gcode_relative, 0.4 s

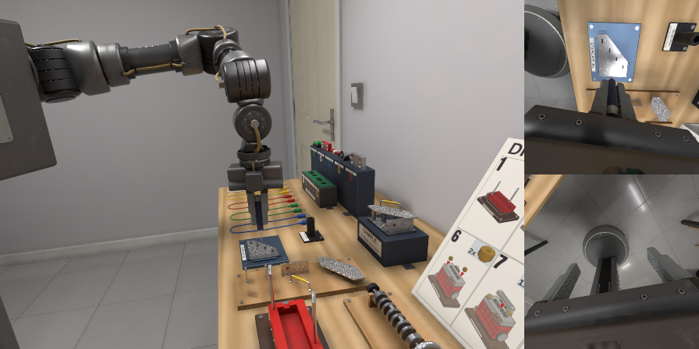R 355 -155 297, 0 0 -100, 0 -100 0, 110. L 509 306 91, 0 0 -100, 97 25 0, 13. Base. Camera 721 -258 358, -32 91 -27, 95 31 -8

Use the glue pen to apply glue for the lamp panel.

T2 G91 G1 X42.5 Y57.4 Z23.5 A0.0 B0.0 C0.0 S9.8
